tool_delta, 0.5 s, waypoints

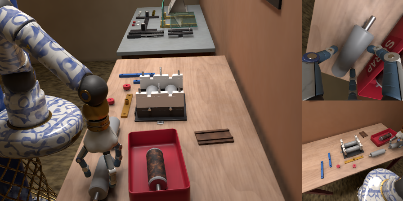R -162 589 755, 1 100 -1, 100 -1 -6, 83, tips 0 -49 147, 43 24 147, -43 25 147. Base. Camera 627, -3 44 90, 100 6 0

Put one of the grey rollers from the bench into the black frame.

R501499512500500500493t500509501i495497500m506497500 B500500500
